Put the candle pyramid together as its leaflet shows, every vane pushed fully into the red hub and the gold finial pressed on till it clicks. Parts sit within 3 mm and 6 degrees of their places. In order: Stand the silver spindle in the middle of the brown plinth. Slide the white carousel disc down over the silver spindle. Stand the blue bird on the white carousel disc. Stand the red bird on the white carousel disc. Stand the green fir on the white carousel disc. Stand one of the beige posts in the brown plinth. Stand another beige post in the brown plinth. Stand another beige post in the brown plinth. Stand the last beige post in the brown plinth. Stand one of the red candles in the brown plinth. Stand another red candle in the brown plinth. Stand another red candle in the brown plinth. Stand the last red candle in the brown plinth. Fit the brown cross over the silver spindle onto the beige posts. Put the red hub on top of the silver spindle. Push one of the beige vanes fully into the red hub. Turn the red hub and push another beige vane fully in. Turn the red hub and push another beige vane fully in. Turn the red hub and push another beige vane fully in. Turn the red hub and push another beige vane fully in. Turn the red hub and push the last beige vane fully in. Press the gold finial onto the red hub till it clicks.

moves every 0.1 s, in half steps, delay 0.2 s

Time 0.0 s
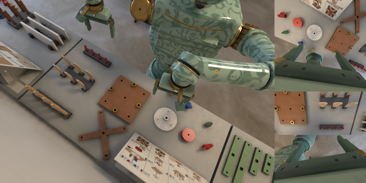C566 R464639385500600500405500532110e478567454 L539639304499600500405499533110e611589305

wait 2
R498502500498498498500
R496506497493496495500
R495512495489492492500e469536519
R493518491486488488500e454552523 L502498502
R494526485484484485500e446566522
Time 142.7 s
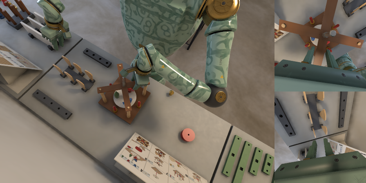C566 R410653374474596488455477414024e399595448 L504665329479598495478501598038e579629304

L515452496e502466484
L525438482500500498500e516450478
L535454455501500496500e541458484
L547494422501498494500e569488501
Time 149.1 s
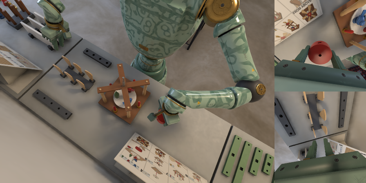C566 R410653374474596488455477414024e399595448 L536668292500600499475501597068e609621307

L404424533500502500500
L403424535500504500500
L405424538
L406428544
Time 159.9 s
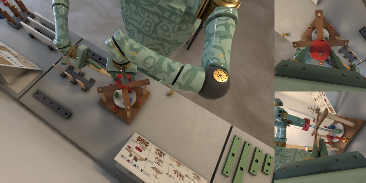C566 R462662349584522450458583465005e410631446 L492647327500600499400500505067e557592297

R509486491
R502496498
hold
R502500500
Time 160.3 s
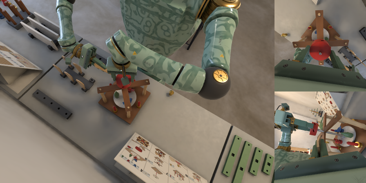C566 R470653344583517447461585466005e411635444 L492647327500600499400500505067e557592297

hold
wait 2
R501480492496498497500
R502462484495496493500
R507460481497496493500
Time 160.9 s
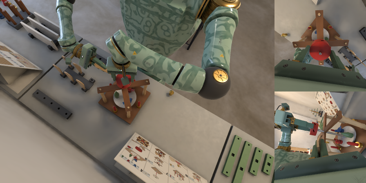C566 R471653344583517447461585466005e411635444 L492647327500600499400500505067e557592297

R511468481497498495500
R510482487
R509494493
R507500495
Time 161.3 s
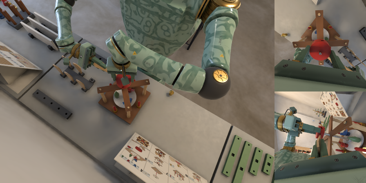C566 R472645340585512449465586462005e411635440 L492647327500600499400500505067e557592297

R505502497
R504504499
R504506501
R502506500
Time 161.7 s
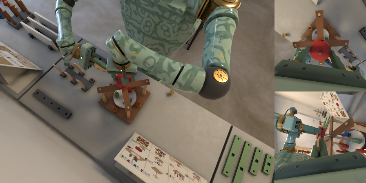C566 R473645339585512449465586462005e412636438 L492647327500600499400500505067e557592297

R502506498
R502502498
R504500499501502504500
R506496499503504507500
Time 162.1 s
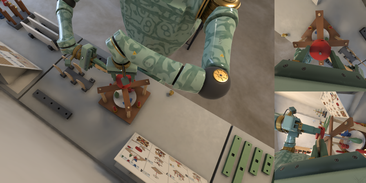C566 R473646339585511449466586462005e412636438 L492647327500600499400501505067e557592297

R506492499503504507500
R504494501503502505500
hold
hold
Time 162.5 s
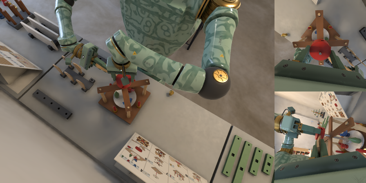C566 R474646339584515447462585464005e411635439 L492647327500600499400500505067e557592297

R502498500
hold
R509498497
R513500492
R516500490
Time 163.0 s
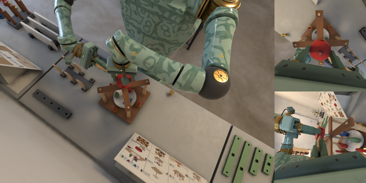C566 R474645339583516447461585465005e410634438 L492647327500600499400500505067e557592297

R513500492
R509500495
hold
hold
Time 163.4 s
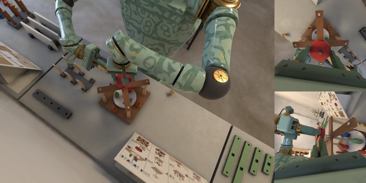C566 R477646337583517447461585465005e411635436 L492647327500600499400500505067e557592297

R504498499
R506498499
hold
hold
R504498499500500500520
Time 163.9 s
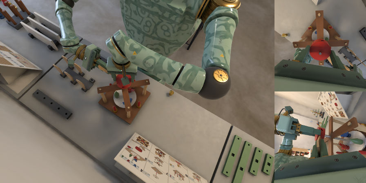C566 R477646337583516447461585465005e411635436 L492647326501600499400501505067e557592297

hold
hold
hold
R498500502
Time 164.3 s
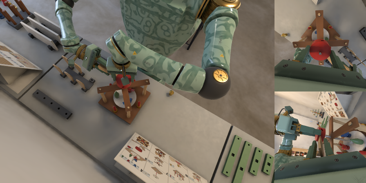C566 R478646337583517447461585465025e411635436 L492647327500600499400500505067e557592297

R484496510
R468492521
R448490536
R432490544500498502500 L500502502500502500500
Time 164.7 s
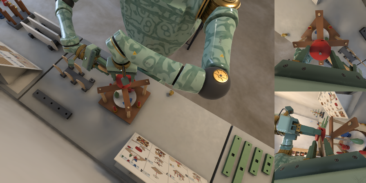C566 R477645338583516447461585465025e411635437 L492647327500600499400500505067e557592297

R427498539498490514500 L500502500500516500500
R433512530495482530500 L500502500500534500500
R443526515495474544500e479462479 L500502500500552500500e500524500
R451538502496468554512 L500500500500564500500
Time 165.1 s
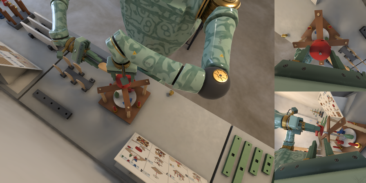C566 R463644346584520449458583463025e408629446 L492647327500600499400500509067e557593297

R452542495495466560500 L500500500500568500500
R453542491495466560500 L500500500500570500500e500530502
R451538490495468560500 L500500500500570500500
R451534492495468560500 L500500500500566500500
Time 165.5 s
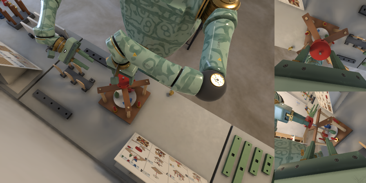C566 R453650347582544463442566451037e405623439 L492647327500600499411500545067e557597298

R449532492495468560500 L500500502500552500500
R447534492495466560500 L500500502500538500500
R447542492495466560500 L502500500500520500500
R449552490495468558500 L502500500500506500500
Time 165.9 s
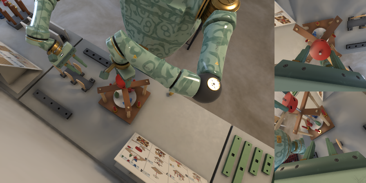C566 R442659345562575478434535434037e404619429 L491647327499600499443500582067e557602298

R465562488495476544500
R481562491496486528500
R493544495498494514500
R500520498499498506500
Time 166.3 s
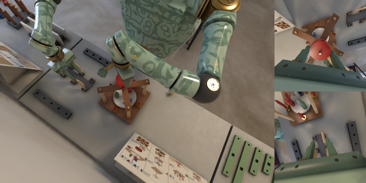C566 R431670343528595486445504417037e405620422 L492647327499600499454501589067e557603298

hold
hold
hold
R502500500
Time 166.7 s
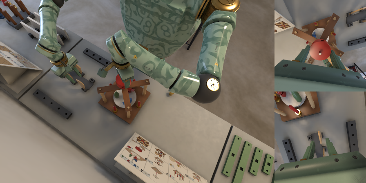C566 R430676342522596486447500415037e406622421 L492647327499600499454501589067e557603298

hold
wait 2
R504516499
R507532495
R509546493
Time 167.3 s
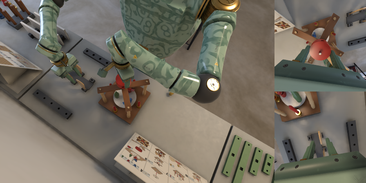C566 R430676342522596486447500415037e406622421 L492647327499600499454501589067e557603298

R511550494
R513548494
R511542494
R509534495
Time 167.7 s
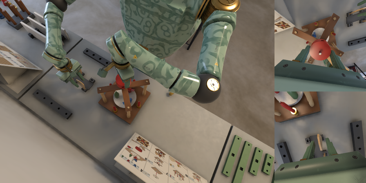C566 R432687340523596486447500415037e409627420 L492647327499600499454501589067e557603298

R507522497
R504510501
R500502500
hold
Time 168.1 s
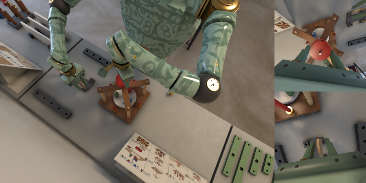C566 R434693339523596486447500415037e411631418 L492647327499600499454501589067e557603298

R500498500500500500464
hold
hold
hold
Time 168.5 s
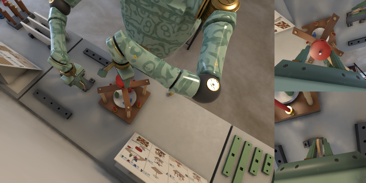C566 R434693339522596486447500415007e411631418 L492647327499600499454501589067e557603298

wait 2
R500480500
R502460500
R506444501499504492500
R512436502499510482500
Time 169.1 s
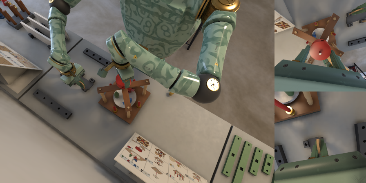C566 R433692339522596485447500415005e411630418 L492647327499600499454501589067e557603298

R522436501497520465500
R536440504498530449500
R543444507499534443500
R549448508497534441500
